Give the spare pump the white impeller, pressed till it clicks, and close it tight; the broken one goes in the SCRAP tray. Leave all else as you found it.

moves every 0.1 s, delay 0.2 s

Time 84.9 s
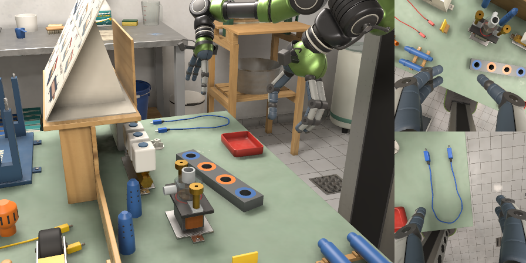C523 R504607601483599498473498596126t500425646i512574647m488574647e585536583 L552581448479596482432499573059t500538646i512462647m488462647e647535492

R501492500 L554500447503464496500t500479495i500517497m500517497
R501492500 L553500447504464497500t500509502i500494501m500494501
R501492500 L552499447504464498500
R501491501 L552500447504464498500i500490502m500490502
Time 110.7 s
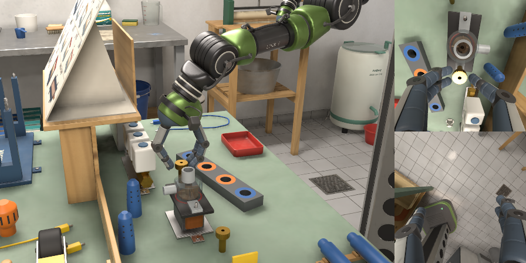C523 R588595699487599511552498585126t500425646i512574647m488574647e630536626 L493607460500600500404500470030t500524645i512477647m488477646e580534512

L525500504
L526499482
L514499466t500499500
L494500461t500491499
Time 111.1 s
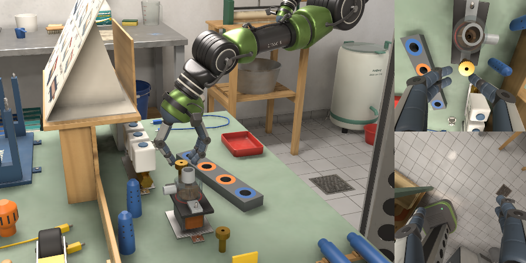C523 R588595699487599511552497585126t500425646i512574647m488574647e630536626 L497608465500600500404500471034t500528646i512477647m488477646e585535515

L477501473t500485498
L466500498
L469499521t500498500
L487498537500500501500t500502500m500506499
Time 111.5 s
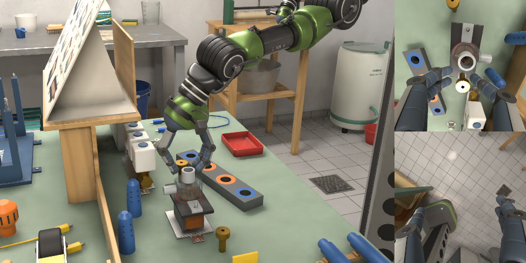C523 R588595699487599511552498585126t500425646i512574647m488574647e630536626 L493608454500600500404500471029t500523645i512477647m488476647e577533508

L506498540m500515498
L525499527m500514498
L536499504i500508498m500504499
L531499477i500502499m500499500
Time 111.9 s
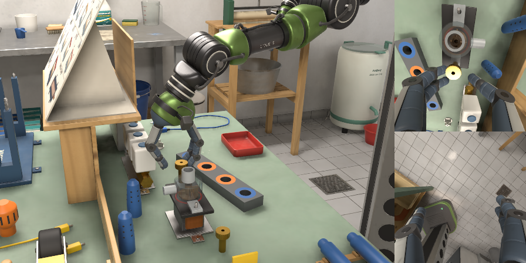C523 R588595698487599511552497585126t500425646i512574647m488574647e630536626 L491608465500600500404500471032t500524645i512473647m488476647e582534514

L515499462
L493500458
L477502470t500487498
L466500498
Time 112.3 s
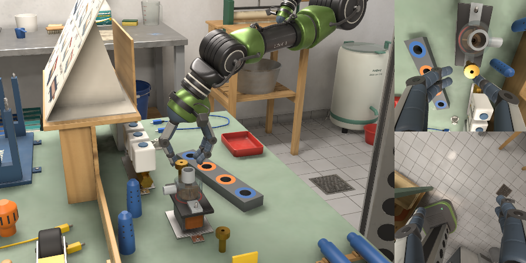C523 R588596700487599511552498585126t500425646i512574647m488574647e630536626 L497607459499600500404499472039t500534647i512477646m488478646e582534512

L469499522t500498500
L487498538m500506499
L506498540m500515498
L525499528t500501500i500509499m500515498
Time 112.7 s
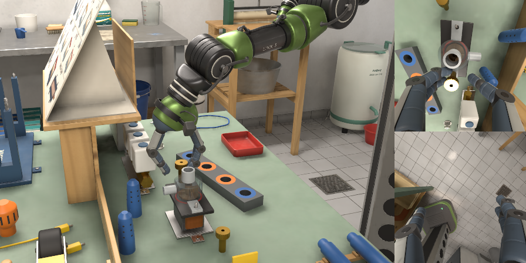C523 R588595698487598511552497585126t500425646i512574647m488574647e630536626 L489608457501600500404501471036t500523645i512474647m488464648e577533510

L536499504i500509499m500504500
L531499478i500503500m500499500
L515499462
L493500458i500499500
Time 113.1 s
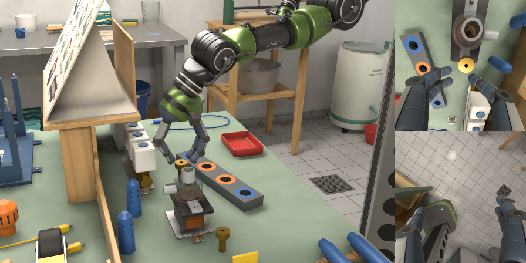C523 R587596699487599511552498585126t500425646i512574647m488574647e630536626 L497608465500600500404500471029t500525646i512478646m488479646e585535516

L477502469t500488498
L466500497t500491498
L469499522t500498500
L487498538m500506499
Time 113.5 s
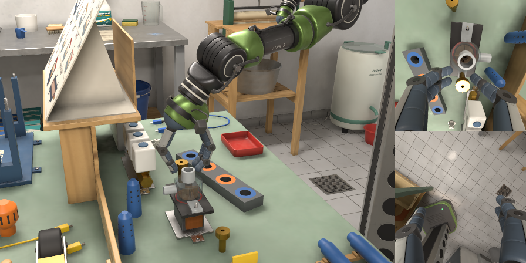C523 R588595699487599511552498585126t500425646i512574647m488574647e630536626 L493608454500600501404500471031t500524645i512477647m488476647e577533508

L507498541m500515498
L525499528t500501500m500515497
L536499504i500508499m500504500
L530499477i500503500m500499500
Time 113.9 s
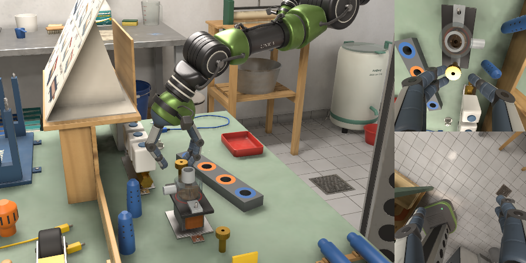C523 R588595698487599511552497585126t500425646i512574647m488574647e630536626 L491608465500600500404500471032t500524646i512473647m488476647e582534514

L515499462i500501500
L493500458t500496499
L477502470t500488498
L466500498t500492498
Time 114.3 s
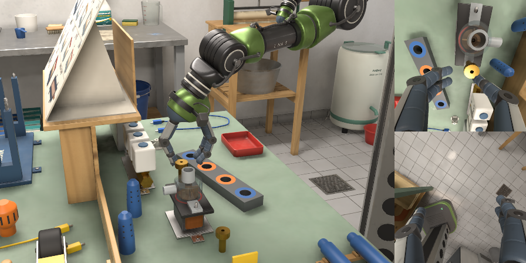C523 R588596700487599511552498585126t500425646i512574647m488574647e630536626 L497607459499600500404499472039t500534647i512478647m488477646e582534512

L469499522t500498500
L487498539m500506499
L506498541m500515498
L525499528t500501500m500515497
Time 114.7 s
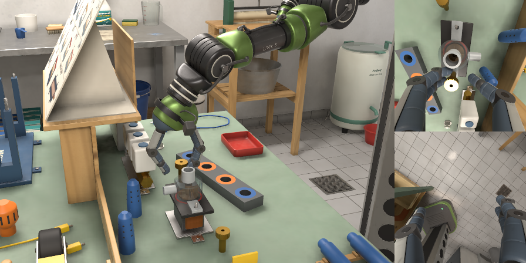C523 R588595698487598511552497585126t500425646i512574647m488574647e630536626 L489608457501600500404501471037t500523645i512475647m488464648e577533510

L535499504i500508498m500504499
L528499479i500502499m500499500
L511499467
L494500473m500498501
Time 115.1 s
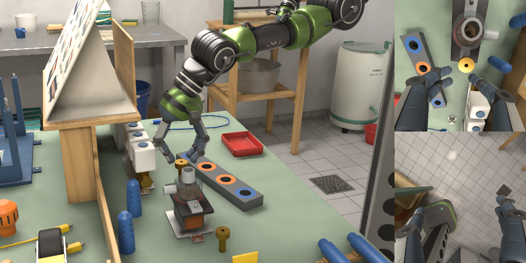C523 R587596699487599511552498585126t500425646i512574647m488574647e630536626 L497607466500600500404500471029t500525646i512477646m488479646e585535516

L487502489t500490498
L487501502t500490498
L492499505t500495499
Lt500499500
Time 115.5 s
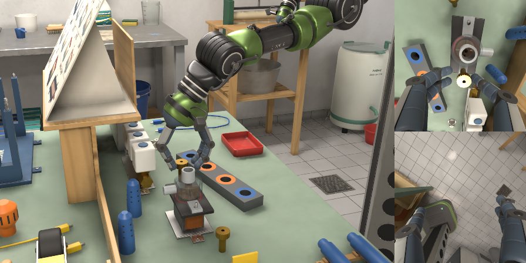C523 R588595698487599511552497585126t500425646i512574647m488574647e630536626 L495608458500600501404500471031t500525645i512477646m488477647e581534512

Lt500502501
hold
L500500501
L498500511
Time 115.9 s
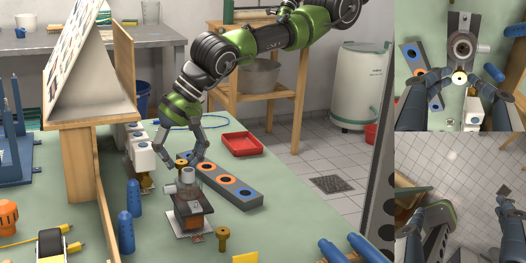C523 R588596699487599511552498585126t500425646i512574647m488574647e630536626 L493607460500600500404500471029t500523645i512477646m488477647e580534512

L498499521
L511499518
L526499504
L526499482
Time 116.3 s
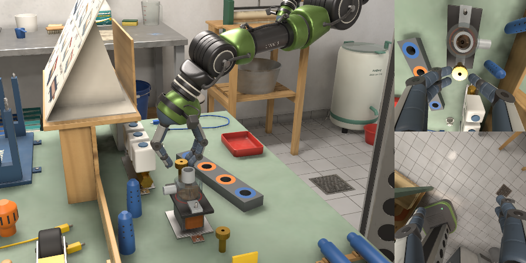C523 R588595699487599511552497585126t500425646i512574647m488574647e630536626 L492608464500600500404500471030t500524646i512477646m488477647e582534514

L513499466
L493500460t500492498
L477501472t500486497
L466500497t500491498
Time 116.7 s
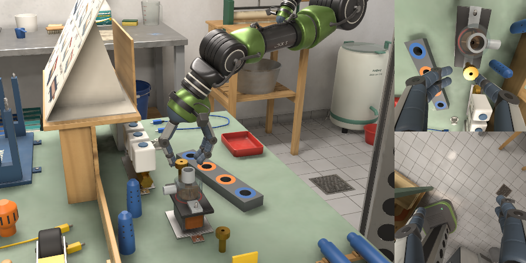C523 R587596700487599511552498585126t500425646i512574647m488574647e630536626 L497607459499600500404499472039t500533647i512477646m488477647e582534512

L469499522t500498500
L487498538t500501501m500506499
L507498540m500515497
L525498527i500509499m500514497
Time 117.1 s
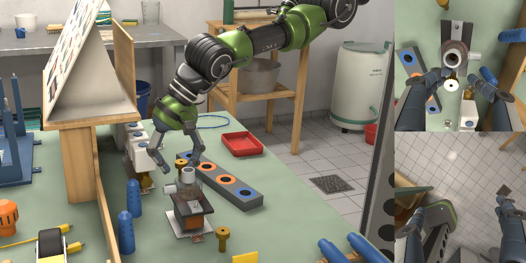C523 R588595698487598511552497585126t500425646i512574647m488574647e630536626 L490608456501600501404501471034t500522645i512477646m488464649e576532508

L536499504t500501500i500509499m500504499
L530499477i500503500m500500501
L515500462m500498501
L492500458i500499500
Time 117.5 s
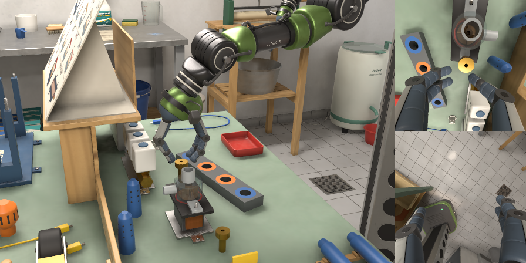C523 R587596699487599511552498585126t500425646i512574647m488574647e630536626 L497607466500600500404500471029t500525646i512478646m488479646e586535516

L477502470t500488498
L466500497t500492498
L469499522t500498499
L487498538
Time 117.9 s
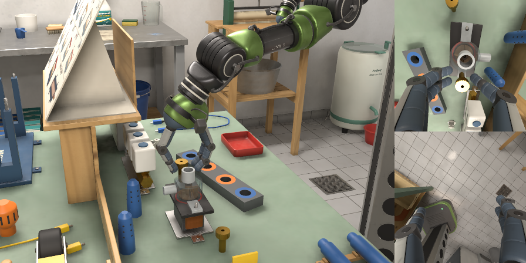C523 R588595698487599511552498585126t500425646i512574647m488574647e630536626 L493607454500600501404500471031t500524646i512477647m488476647e577533508

L507498540m500516497
L525498528m500515497
L535499504i500509498m500504499
L530499477i500503500m500499501
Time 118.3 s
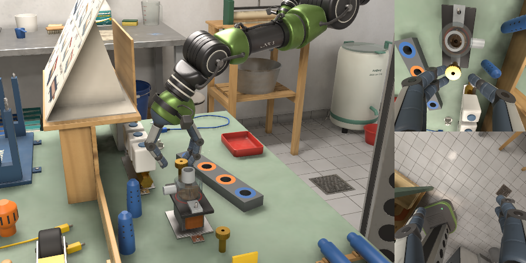C523 R588595698487599511552497585126t500425646i512574647m488574647e630536626 L491607465500600500404500471031t500523645i512473647m488477647e582534514

L515500462i500501500
L493500458t500497500i500499500m500498500
L477502470t500489499m500499500
L467500498t500492499
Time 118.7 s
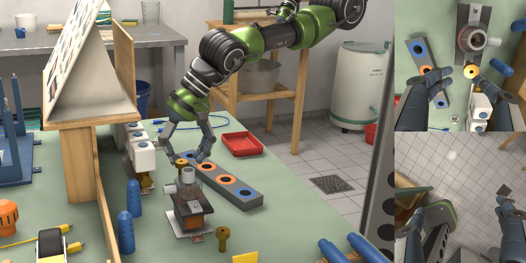C523 R588596700487599511552498585126t500425646i512574647m488574647e630536626 L497607459499600500404499472038t500533647i512478647m488478647e582534512

L470499522t500498499
L488498535m500506499
L506498532t500501500m500515497
L513500515i500508499m500515497
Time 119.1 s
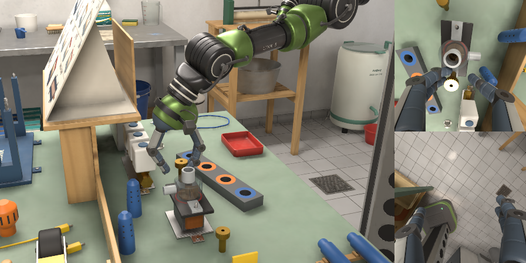C523 R588595698487598511552497585126t500425646i512574647m488574647e630536626 L489607457501600500404501471036t500523645i512474647m488464649e577533510

L513501492i500509498m500504499
L508501484i500504499m500499500
L505501488i500501500
hold
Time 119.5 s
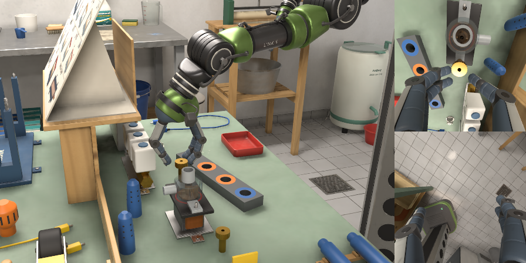C523 R588596699487599511552498585126t500425646i512574647m488574647e630536626 L492607462500600500404500471028t500524645i512477646m488479646e580534512

hold
L501499500
L501498501500503499500
L501495501500518496500
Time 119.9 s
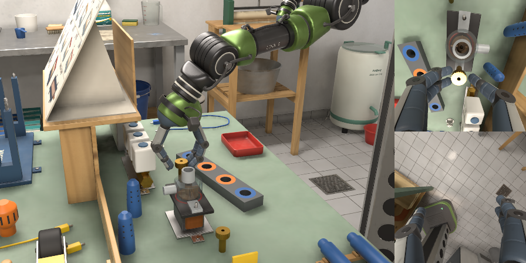C523 R588595698487599511552497585126t500425646i512574647m488574647e630536626 L493608459500600500404500471029t500524645i512477646m488477646e580534512

L500492500501535492500
L500490500501547493500
L500490500501552496500
L501493501501553499500
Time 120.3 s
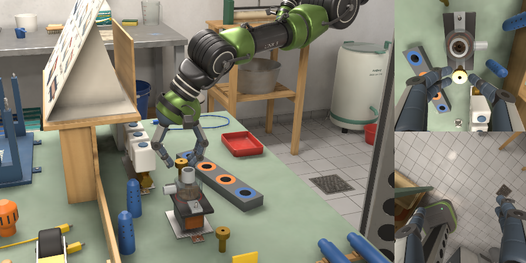C523 R588595699487599511552498585126t500425646i512574647m488574647e630536626 L493606460506600500400506496029t500524645i512477646m488477646e576532508

L501495501500553500500
L502498502500553501500
L501499501500553500500
L501499500501553500500
